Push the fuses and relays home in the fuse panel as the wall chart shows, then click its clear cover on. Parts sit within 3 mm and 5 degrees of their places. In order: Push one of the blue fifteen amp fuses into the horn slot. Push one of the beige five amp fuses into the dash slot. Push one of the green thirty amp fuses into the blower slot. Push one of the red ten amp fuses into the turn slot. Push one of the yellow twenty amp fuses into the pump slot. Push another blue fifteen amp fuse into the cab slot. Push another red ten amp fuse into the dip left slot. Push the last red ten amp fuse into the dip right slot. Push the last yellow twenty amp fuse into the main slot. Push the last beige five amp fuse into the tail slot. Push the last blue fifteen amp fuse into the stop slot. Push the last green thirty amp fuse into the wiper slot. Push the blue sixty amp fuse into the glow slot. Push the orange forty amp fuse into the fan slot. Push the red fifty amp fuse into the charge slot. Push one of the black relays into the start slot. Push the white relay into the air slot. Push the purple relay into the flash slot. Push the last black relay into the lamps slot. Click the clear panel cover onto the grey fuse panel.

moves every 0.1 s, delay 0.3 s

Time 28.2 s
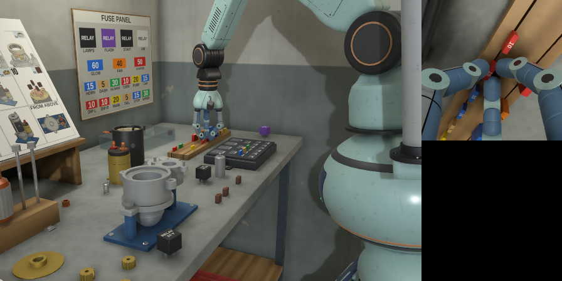C515 R499575543500600500409500542009t500489648i511507648m489507647e533448497

Rt500533473m534478462
Rt500532475m533478463
hold
hold
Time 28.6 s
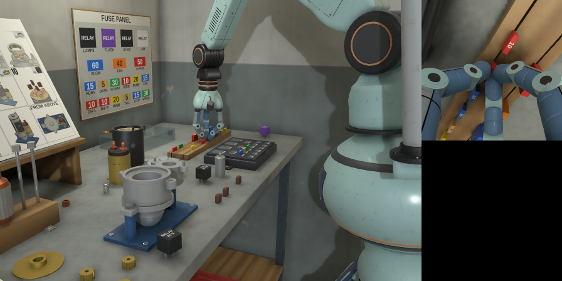C515 R499575543500600500409500542000t500491645i505506644m495506643e533448497

R500490500
R503480498
R514477488
R526480477
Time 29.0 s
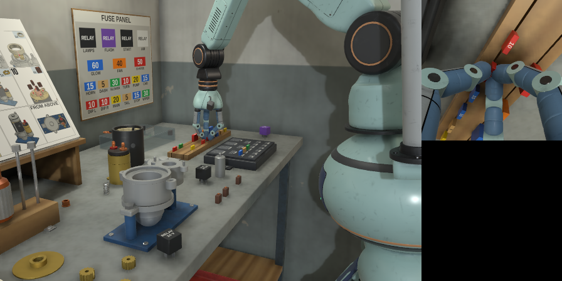C515 R499575543500600500409500542000t500491645i505506644m495506643e533448497

R534488470
R538495467
R539499467
R539500467
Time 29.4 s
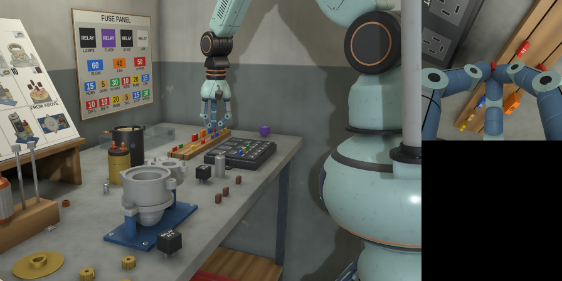C515 R506566536499600500409499542000t500491645i505506644m495506643e538439492

R535501470
R530503474
R519509484500500499500
R508513494
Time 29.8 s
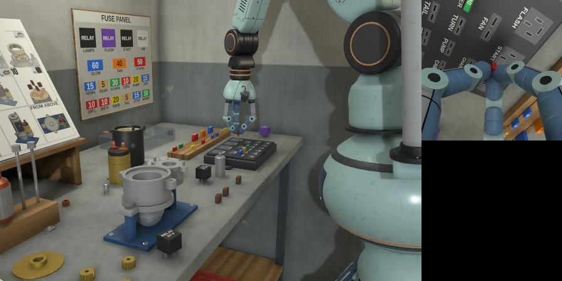C515 R523566521499600500409499542000t500491645i505506644m495506643e546429484

R502510498
hold
hold
hold
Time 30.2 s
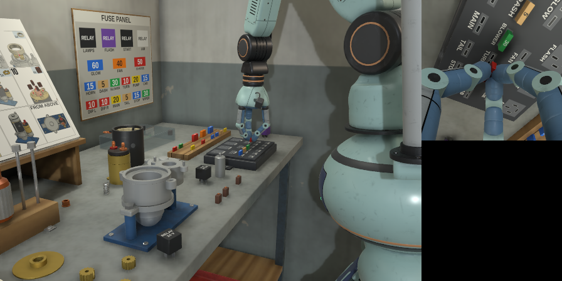C515 R530569515500600501409499542000t500491645i505506644m495506643e547427483

R500501501500501500500
R499503500500502500500
R499504500500502500500
R500503500
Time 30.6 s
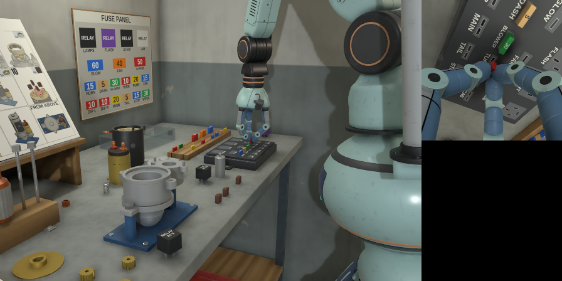C515 R530570515500600500409500542000t500491645i505506644m495506643e547428484

R500503500
R500504500
R500507500
R500509500
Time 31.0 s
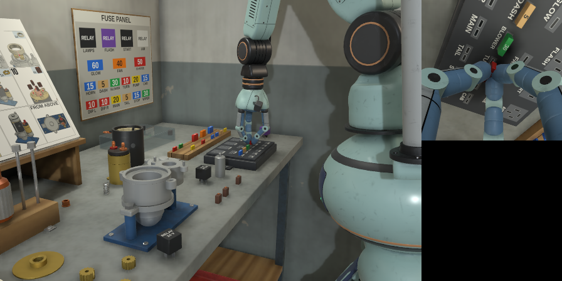C515 R530571515500600500410500544000t500491645i505506644m495506643e546429485

R500511500
R500512500
R500510500
hold
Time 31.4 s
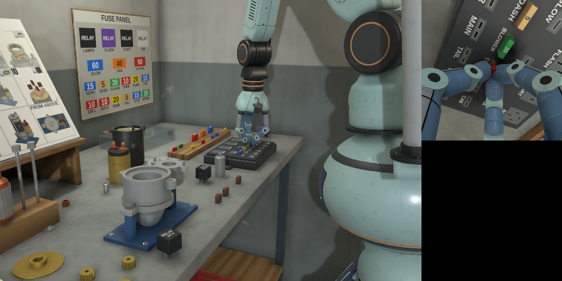C515 R530572515500600501410500544000t500491644i505506643m496506643e546430486

hold
R500505500t500517490i480487484m519487485
R500502500t500499500i499500500m501500500
R500501500t500498500i501501500m499501500
R500501500t500498500i502501500m498501500
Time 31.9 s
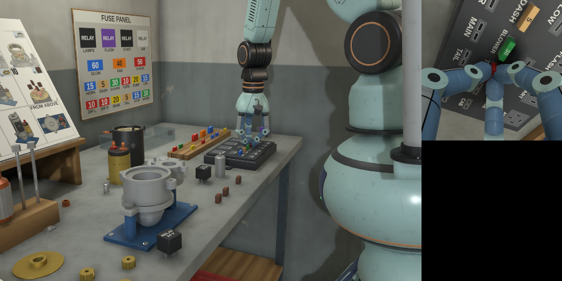C515 R530573515500600501410499544000t500492644i505506643m496506643e545430486

hold
R500497500
R498483504t500499500
R496471512t500499499i501500499m499500499
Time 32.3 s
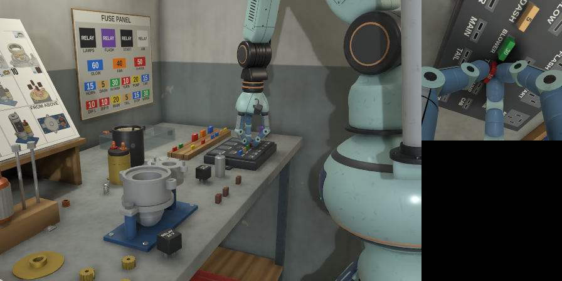C515 R530573515500600500410500544006t500489645i508508644m493508644e545430486

R492479528t500498500i503501500m498500500
R487492544t500496501i505501501m495501502
R485501552t500496502i505501502m494501503
R485504554500499500500i504501502m495501502
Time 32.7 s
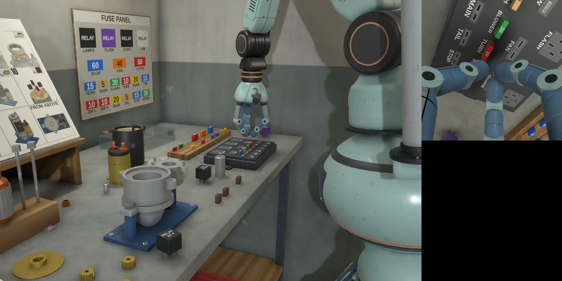C515 R529565519500600501410499544007t500488644i508508644m492508643e548426483

R485505553t500498501i503500501m496500501
R486505551501499500500i502500501
R486504552501499500500m498500501
R486503551
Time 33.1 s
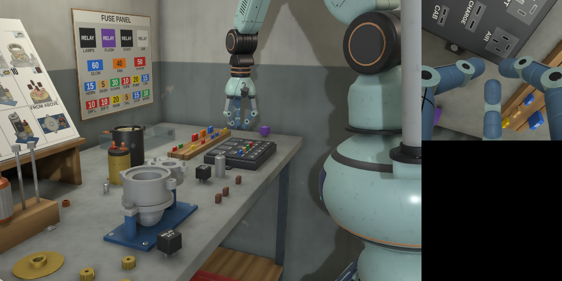C515 R523565542500600500410500543016t500484646i513509646m487509646e547433492

R487502548t500499500
R489502541
R492505528
R495509516
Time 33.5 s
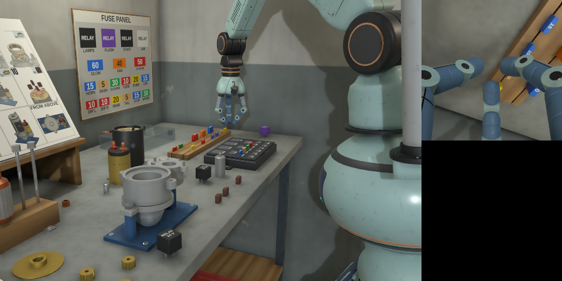C515 R517567565500600500409501542019t500483646i515509646m484509647e544446504

R498506508
hold
R500500500
R500500500500499500500
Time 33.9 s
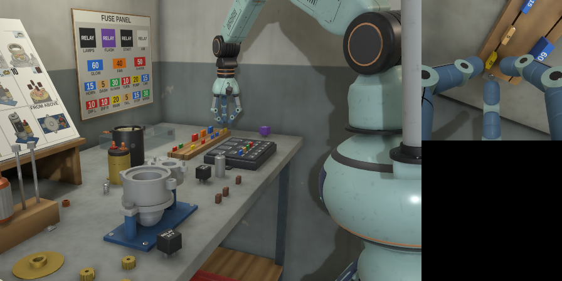C515 R514569575500600500409500542020t500482646i515509646m484509647e543456511

hold
hold
R499507500
R499514500
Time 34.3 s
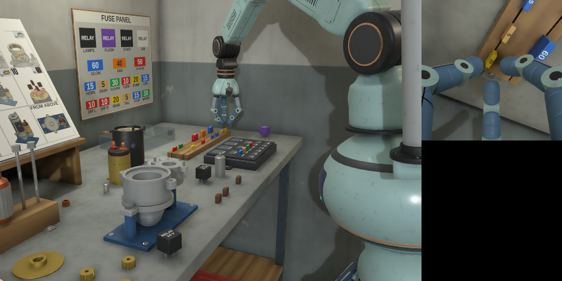C515 R514569576500600500409500542020t500482646i515509646m484509647e543457511

R499515500
R499513500
R500508500
hold
